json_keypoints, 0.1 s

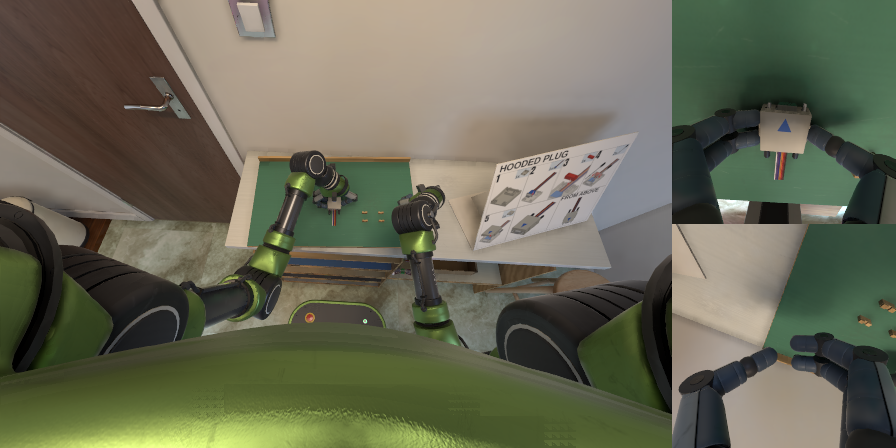R 497 -222 92, 55 0 -84, -42 86 -28, 12, tips 0 -15 129, 12 14 130, -12 14 131. L 497 33 12, 0 1 -100, 4 -100 -1, 42, tips 0 30 128, 12 -29 130, -12 -29 130. Camera 90 3 800, 39 2 -92, 6 -100 0
{"right": {"points": [431.5, -221.2, 192.4, 504.2, -235.8, 96.6, 490.6, -207.7, 87.5], "thumb": [0.0, -15.3, 129.4], "index": [11.5, 14.4, 130.2], "middle": [-11.5, 14.2, 130.7]}, "left": {"points": [497.6, 32.0, 132.3, 498.4, 1.8, 12.1, 495.7, 63.9, 12.6], "thumb": [0.0, 30.0, 128.5], "index": [11.5, -29.3, 130.0], "middle": [-11.5, -29.3, 130.2]}}

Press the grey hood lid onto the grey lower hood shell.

{"right": {"points": [431.9, -221.2, 192.2, 504.6, -236.0, 96.4, 490.8, -207.4, 87.2], "thumb": [0.0, -15.2, 129.5], "index": [11.5, 13.9, 130.0], "middle": [-11.5, 14.4, 130.9]}, "left": {"points": [497.5, 32.5, 132.4, 498.1, 5.2, 12.2, 495.6, 61.5, 12.6], "thumb": [0.0, 28.3, 128.0], "index": [11.5, -28.1, 129.8], "middle": [-11.5, -28.1, 130.1]}}
